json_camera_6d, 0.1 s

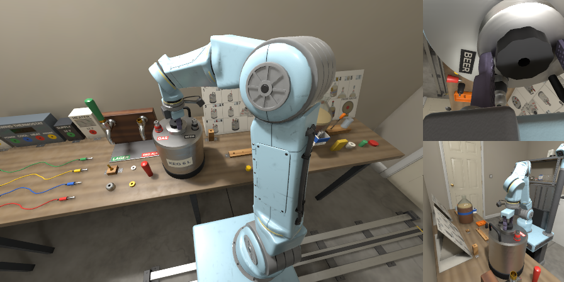R -125 -58 561, -1 67 74, -54 -62 56, 57. Camera 633, 0 -68 -73
{"arm": {"position": [-0.125, -0.058, 0.561], "rotation": [-0.840, 0.397, -0.369, -0.542, -0.624, 0.563], "gripper": 0.057}}

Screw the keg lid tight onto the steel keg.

{"arm": {"position": [-0.117, -0.063, 0.566], "rotation": [-0.554, 0.605, -0.572, -0.832, -0.411, 0.372], "gripper": 0.057}}
